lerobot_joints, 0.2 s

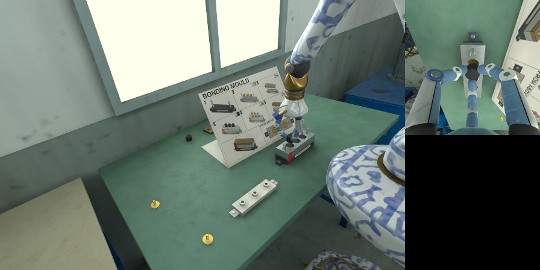R joints -7 22 -9 129 6 30 23, 405 -6 920, -1 0 -100, 87 -50 -1, 24, tips 0 -20 146, 18 9 146, -18 10 146. Torso joints 577. Base. Camera 21 616 1375, 72 -46 -52, -59 -80 -12
{"j1.pos": -7.2, "j2.pos": 22.0, "j3.pos": -9.0, "j4.pos": 129.2, "j5.pos": 6.2, "j6.pos": 29.7, "j7.pos": 23.3, "grip.pos": 17, "thumb_x.pos": 0.0, "thumb_y.pos": -20.0, "thumb_z.pos": 145.7, "index_x.pos": 17.5, "index_y.pos": 9.4, "index_z.pos": 145.9, "middle_x.pos": -18.0, "middle_y.pos": 10.0, "middle_z.pos": 146.1, "t1.pos": 576.8, "forward.pos": 0.0, "left.pos": 0.0, "turn_left.pos": 0.0}

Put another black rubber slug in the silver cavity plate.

{"j1.pos": -6.7, "j2.pos": 22.7, "j3.pos": -8.6, "j4.pos": 129.4, "j5.pos": 6.7, "j6.pos": 28.7, "j7.pos": 22.7, "grip.pos": 7, "thumb_x.pos": 0.0, "thumb_y.pos": -15.9, "thumb_z.pos": 144.0, "index_x.pos": 10.9, "index_y.pos": 6.3, "index_z.pos": 142.5, "middle_x.pos": -11.1, "middle_y.pos": 6.2, "middle_z.pos": 142.6, "t1.pos": 576.9, "forward.pos": 0.1, "left.pos": 0.0, "turn_left.pos": 0.0}
